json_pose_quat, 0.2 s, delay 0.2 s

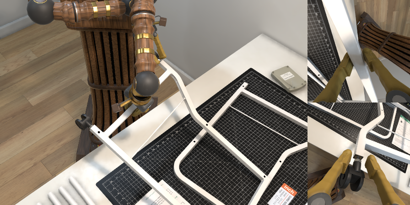R 346 236 1014, 40 49 -77, 86 -50 13, 30. L 562 157 977, -31 -25 -92, -53 -76 38, 18. Camera 1299 252 1878, -65 -2 -76, -5 100 1
{"right": {"position": [0.346, 0.236, 1.014], "rotation": [0.112, -0.805, -0.489, -0.318], "gripper": 0.030}, "left": {"position": [0.562, 0.157, 0.977], "rotation": [0.168, 0.931, -0.306, -0.109], "gripper": 0.018}}

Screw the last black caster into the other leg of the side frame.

{"right": {"position": [0.344, 0.236, 1.014], "rotation": [0.041, -0.761, -0.544, -0.351]}, "left": {"position": [0.562, 0.157, 0.979], "rotation": [0.168, 0.929, -0.311, -0.108], "gripper": 0.000}}
